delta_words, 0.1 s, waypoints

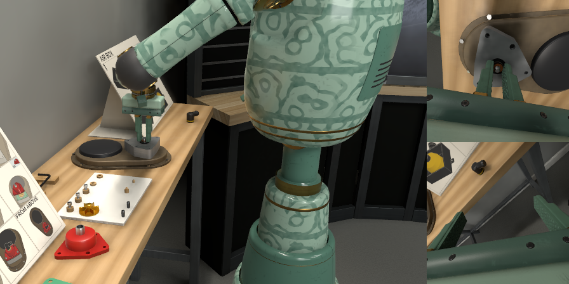R 151 469 1598, -77 62 16, 47 39 79, 110. L -180 494 1273, 0 100 0, -99 0 14, 15. Base. Camera 1422, 1 37 93, 100 -4 0

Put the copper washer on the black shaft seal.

R right 0 L down 3 tipaway 0 close 2 B500500500
